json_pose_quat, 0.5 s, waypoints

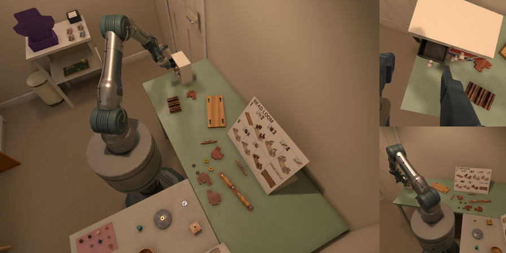R 644 247 156, 31 -16 -94, -45 -89 0, 90. Base. Camera -147 -691 1164, 39 41 -82, 61 -78 -10
{"arm": {"position": [0.644, 0.247, 0.156], "rotation": [0.043, 0.957, -0.229, 0.174], "gripper": 0.090}, "base": [0.000, 0.000, 0.000]}

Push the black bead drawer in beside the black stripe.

{"arm": {"position": [0.658, 0.279, 0.149], "rotation": [0.040, 0.959, -0.225, 0.165]}, "base": [0.000, 0.000, -0.001]}
